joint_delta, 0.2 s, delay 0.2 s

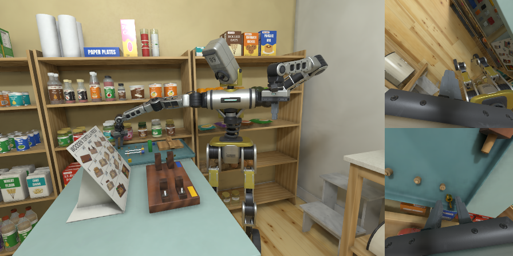R joints 99 104 -131 36 -78 60 -125, 32 -826 38, -14 -23 -96, 85 -52 0, 28. L joints 141 45 -125 112 -57 83 26, 380 200 288, 0 0 -100, -48 -88 0, 0. Torso joints 460. Base. Camera 1345 5 439, -96 -19 -20, -19 98 -4

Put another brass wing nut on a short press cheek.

R626489362460515483483500 L498501499502498497501500 T502 B500500500
